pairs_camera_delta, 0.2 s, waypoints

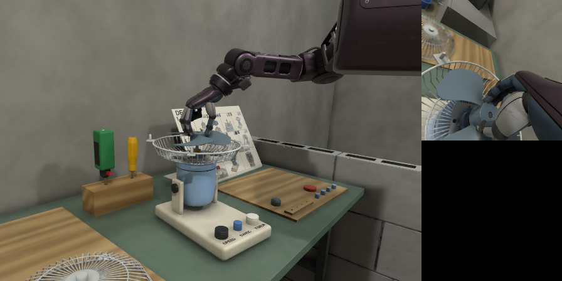R -32 -22 727, -7 96 26, -97 -1 -23, 28, tips 13 17 104, 20 55 105, 6 60 106, -8 36 47, -18 35 43. Base. Camera 363, 4 -98 -20

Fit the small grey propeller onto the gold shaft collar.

position x=+0 y=+6 z=+1 rotation rx=+0.0 ry=+0.0 rz=+0.1 grip=-15 thumb thumb_x=+2 thumb_y=+26 thumb_z=-8 index index_x=-2 index_y=-8 index_z=-2 middle middle_x=-1 middle_y=-17 middle_z=-7 ring ring_x=+0 ring_y=+0 ring_z=+0 little little_x=+0 little_y=+0 little_z=+0 | base forward=+0 left=+0 turn_left=+0.0
